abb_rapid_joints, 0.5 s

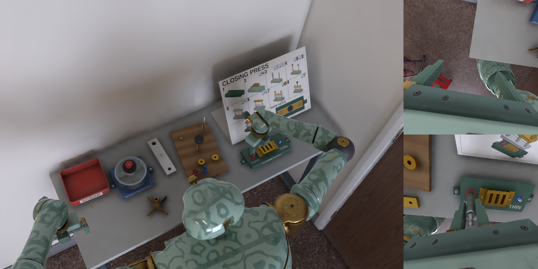R joints 95 70 -93 110 -125 100 166, 452 -363 90, 0 0 -100, 40 -92 0, 20. L joints 19 131 -14 130 143 -75 44, 335 399 231, 0 0 -100, 0 -100 0, 110. Torso joints 272. Base. Camera -220 235 1559, 47 -25 -85, -42 -91 3
T_ROB_R: MoveAbsJ [94.7,70.4,-93.0,110.4,-125.3,99.8,166.2], vmax, fine, tool0;
T_ROB_R: g_MoveTo 19.8;
T_ROB_L: MoveAbsJ [19.4,131.2,-14.5,129.9,143.0,-74.9,44.4], vmax, fine, tool0;
T_ROB_L: g_MoveTo 110.0;
Set_torso [272.4];
Set_base [0.0,0.0,0.0];

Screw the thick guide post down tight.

T_ROB_R: MoveAbsJ [95.4,70.3,-93.9,110.4,-125.0,99.5,154.5], vmax, fine, tool0;
T_ROB_R: g_MoveTo 29.2;
Set_base [0.0,0.1,0.0];
